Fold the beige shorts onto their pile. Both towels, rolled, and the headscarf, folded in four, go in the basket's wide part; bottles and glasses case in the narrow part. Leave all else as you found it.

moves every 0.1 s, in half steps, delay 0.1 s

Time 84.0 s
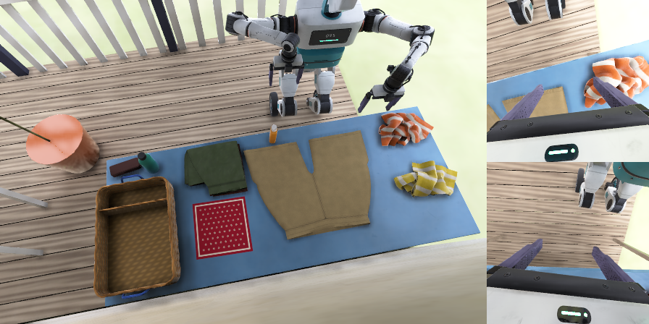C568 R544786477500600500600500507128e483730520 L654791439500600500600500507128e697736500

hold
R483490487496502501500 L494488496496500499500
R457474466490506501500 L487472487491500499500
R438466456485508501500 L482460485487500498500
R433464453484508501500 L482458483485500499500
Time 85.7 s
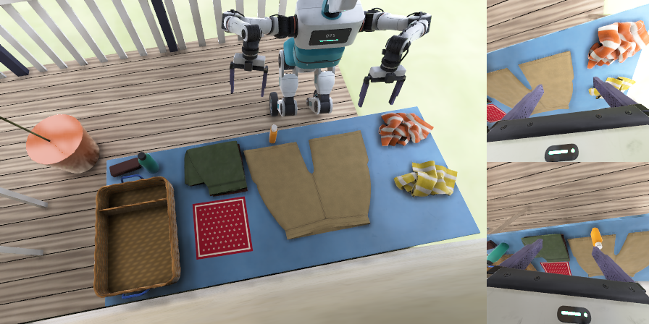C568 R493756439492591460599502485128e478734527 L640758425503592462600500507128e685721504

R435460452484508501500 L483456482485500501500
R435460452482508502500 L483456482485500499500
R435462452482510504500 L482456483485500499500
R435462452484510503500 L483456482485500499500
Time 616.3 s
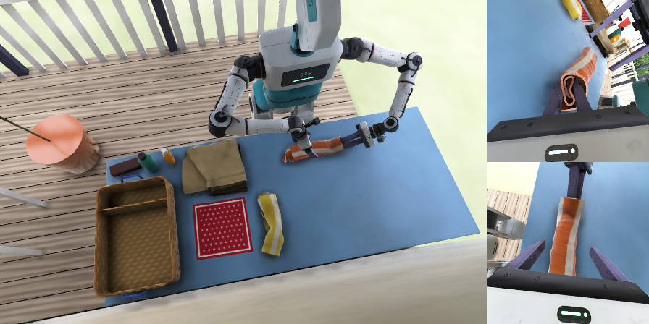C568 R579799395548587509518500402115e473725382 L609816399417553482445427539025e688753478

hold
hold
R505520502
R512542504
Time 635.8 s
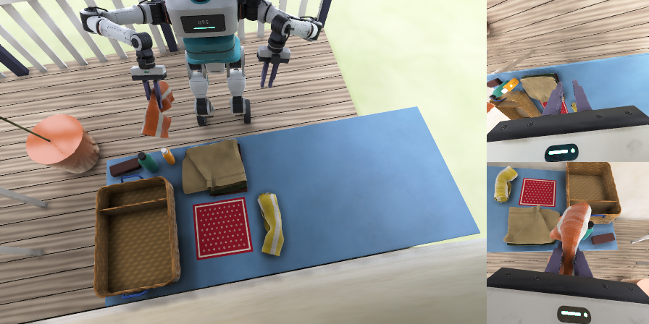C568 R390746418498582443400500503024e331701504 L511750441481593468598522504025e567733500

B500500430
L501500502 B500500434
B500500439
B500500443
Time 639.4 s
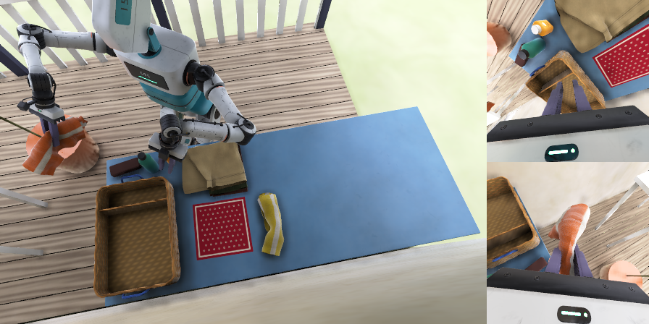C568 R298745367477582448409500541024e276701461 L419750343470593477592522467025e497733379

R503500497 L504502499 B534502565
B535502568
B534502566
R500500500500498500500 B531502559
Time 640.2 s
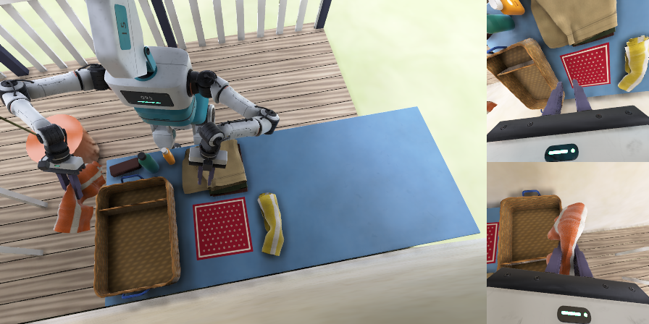C568 R335746314495582444400500509024e282701400 L457751332479593469598522499025e518733391

L496498501
hold
hold
hold
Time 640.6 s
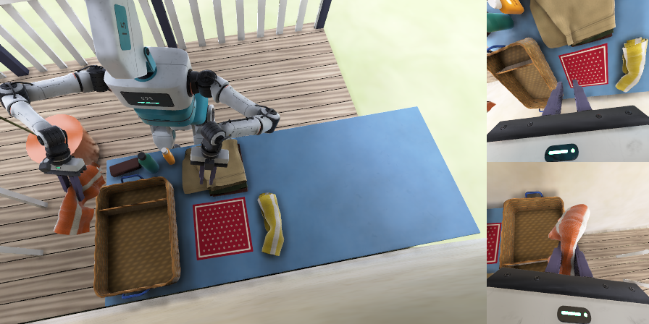C568 R335746314495582443400500508024e281701401 L457750332479593469598522499025e517733391

hold
L500500500
hold
hold
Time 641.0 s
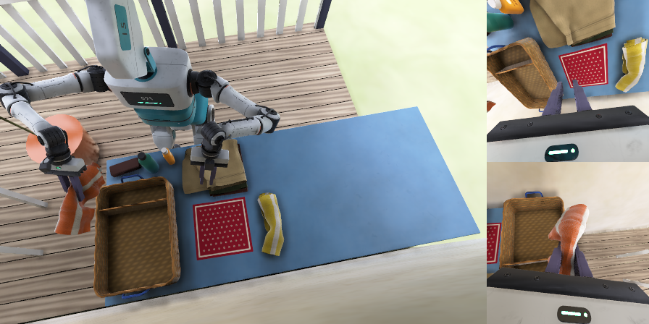C568 R335746314495582443400500508024e281701400 L457750332479593469598522499025e517733391

hold
hold
hold
hold
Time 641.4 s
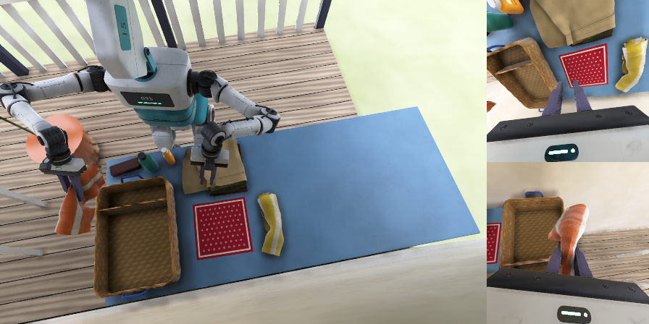C568 R335746314495582443400500508024e281701400 L457750332479593469598522499025e517733391

hold
hold
R518506479500496500500 L525508485499496496540
R536514458499492498500 L548516469497494492540
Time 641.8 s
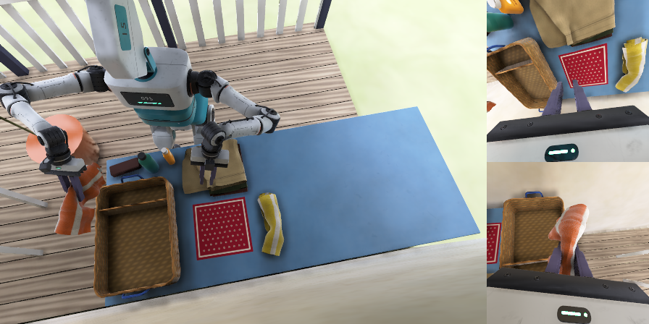C568 R335746314495582443400500508024e283701399 L457750331480593469598521499025e518733391

R545518451499490498500 L559520461497492491540
R543516452497488499500 L555518464496492489540
R541516452497488499500 L554516467496492489540
R543516452499490498500 L557518464496492489540
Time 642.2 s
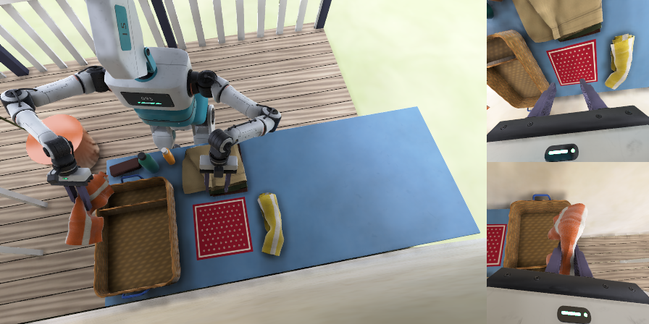C568 R345750303500582443400501500024e290703391 L470755324488593466599514505079e519734393

R545516451499490498500 L557518464497492491526
R543516453497490499500 L557518464497492491500
R541514454497490497500 L555516464496492489500
R541514452497490497500 L555516464496492489500
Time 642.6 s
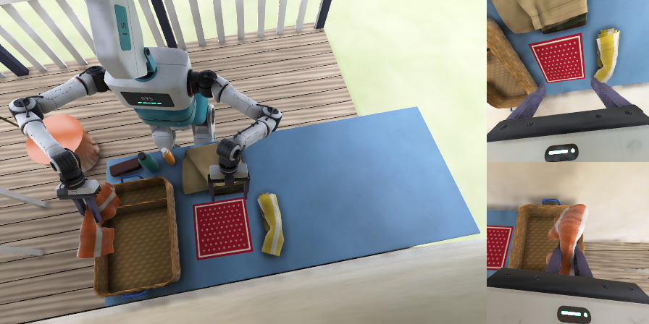C568 R354753292505582443400502493024e299706383 L482759316497593464599507511115e519735394

R543516452499490498500 L555518464496492489500
R543516452499490498500 L555518464496492489500
R543516453497490499500 L555518464497492491500
R541516454497490499500 L555516464497492491500
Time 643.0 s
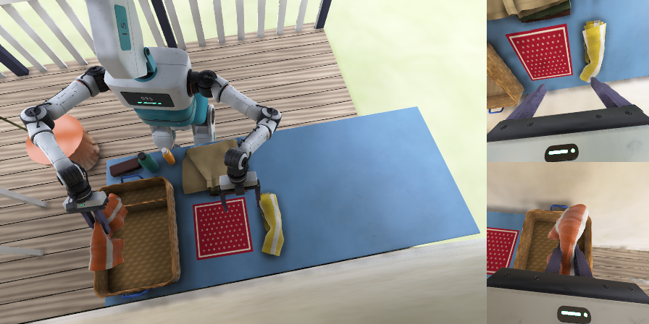C568 R363757282511582443401503486024e310710377 L495763308507592462599499516115e519736393

R541516452497490499500 L556516466496492489500
R539514455497490499500 L552516467496492489500e499494496
R524508473 L533510480e499492498
hold
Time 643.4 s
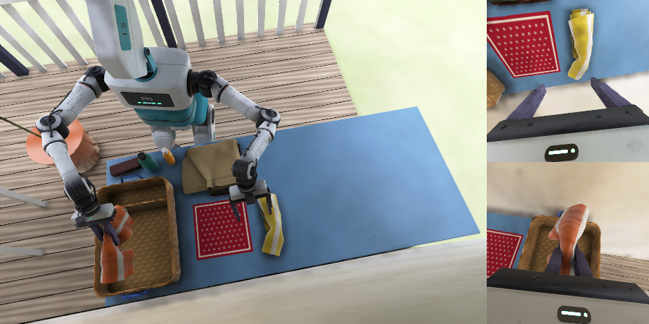C568 R372761272515581444402504479024e321715372 L506766300516591461597492522115e518736392

hold
R498498501500498500500
hold
hold
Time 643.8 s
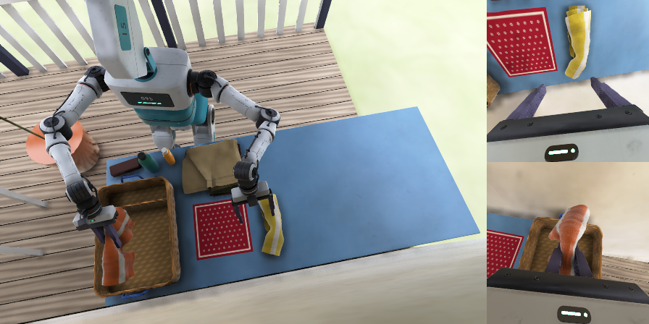C568 R372761271516581443402504478024e321715372 L507766300516590460597492522115e518736392

hold
hold
hold
hold
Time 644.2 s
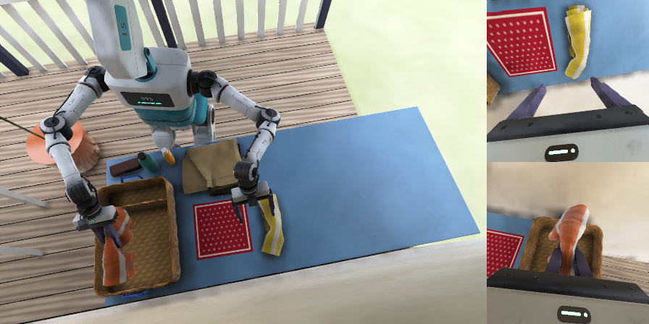C568 R372761272516581443402504478024e321715372 L507766300516590460597492522115e518736392

hold
hold
hold
hold
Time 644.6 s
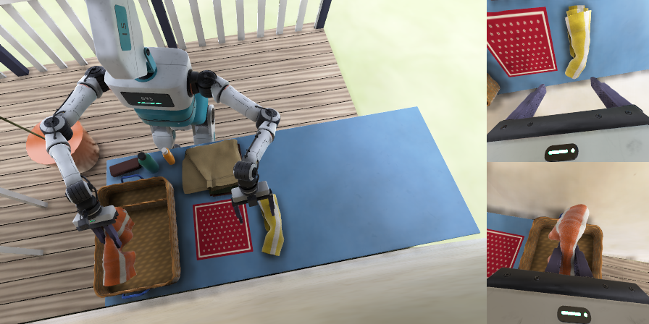C568 R372761272516581443402504478024e321715372 L507766300516590460597492522115e518736392

hold
hold
hold
hold
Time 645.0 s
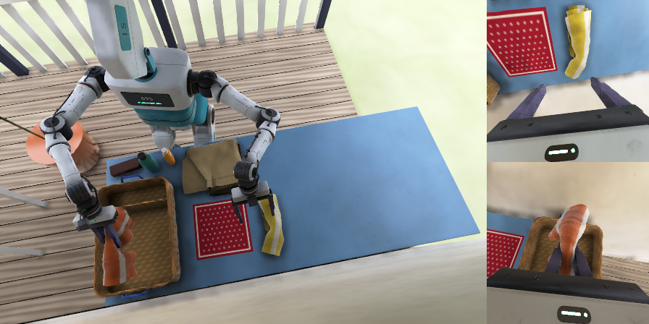C568 R372761272516581443402504478024e321715372 L507766300516590460597492522115e518736392

hold
hold
hold
hold
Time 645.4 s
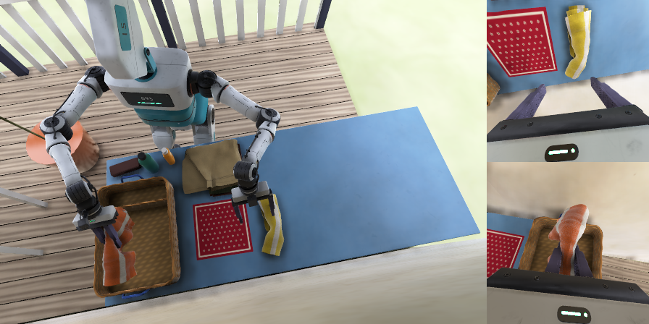C568 R372761272516581443402504478024e321715372 L507766300516590460597492522115e518736392

hold
hold
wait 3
R500524500502500499500
R497550499504500499500
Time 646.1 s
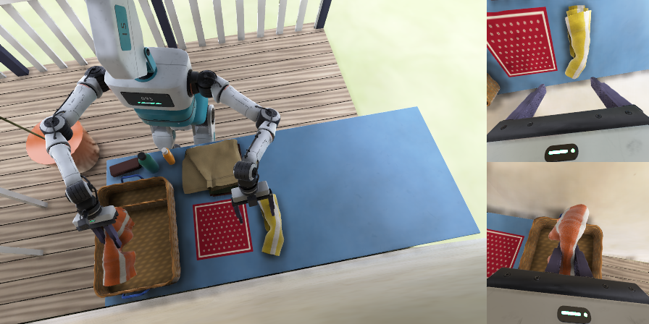C568 R372761272516581443402504478024e321715372 L507766300516590460597492522115e518736392

R497562499504498499500
R497560499504498501500
R500558500504498501500 L500500500
R500558500504500501500
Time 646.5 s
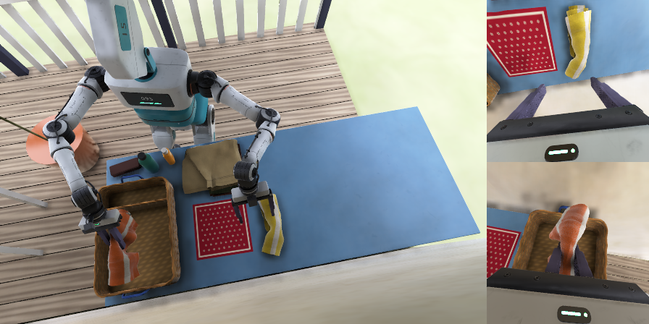C568 R372774271516583446403505478024e321722371 L507766300516590460597492522115e518736392

R497560499504500501500
R497560499504498499500
R497558499504498499500
R500556500504500501500
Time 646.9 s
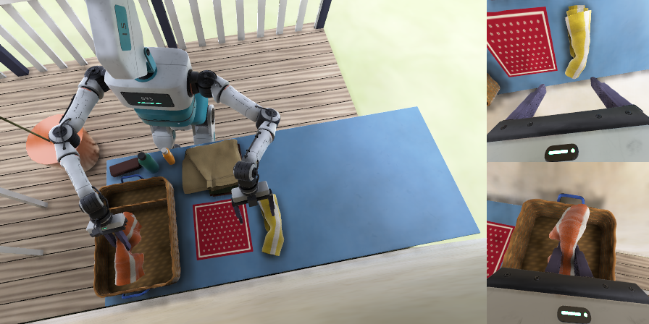C568 R371788271517585449403506478024e322728370 L507766300516590460597492522115e518736392

R510548503504498499500
R518542504503498497500
R522538503503498497500
R525536504503498497500
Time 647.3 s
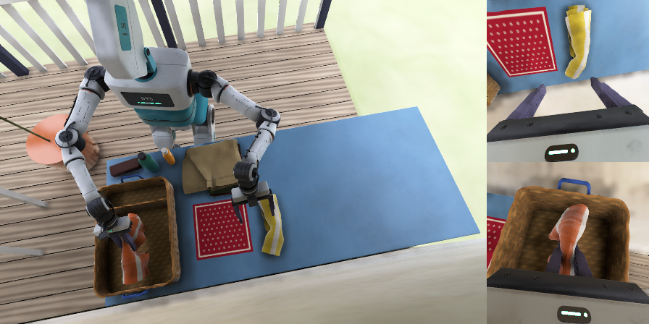C568 R374798272518586452403508477024e325734369 L507766300516590460597492522115e518736392

R532526506501496496500
R536518507501496496500
R541514507
R541514507501498496500
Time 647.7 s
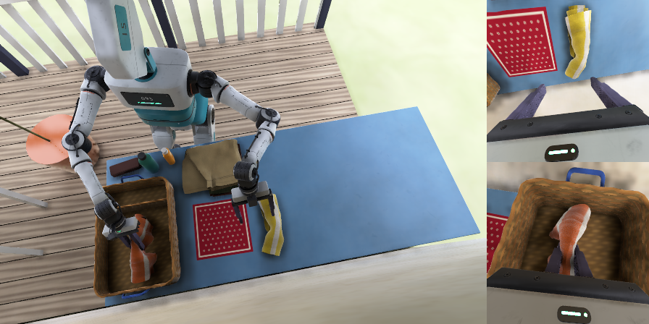C568 R381804273521586453404511475024e330737368 L507766300516590460597492522115e518736392

R539516508501498496500
R539516508501498496500
R541514509501496496500
R541514507501496496500
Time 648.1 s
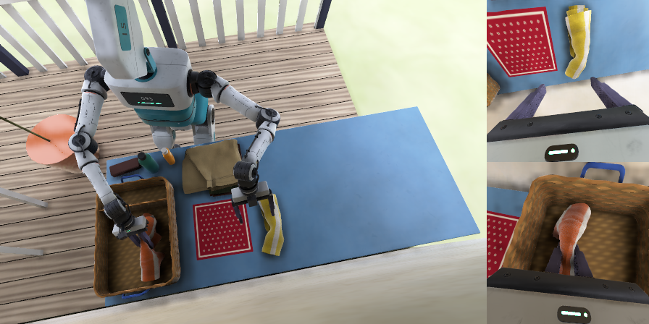C568 R390807274524585454404513474024e334740368 L507766300516590460597492522115e518736392

R539514508501498496500
R539516508501498496500
R532520506501496496500
R523526505500496494500
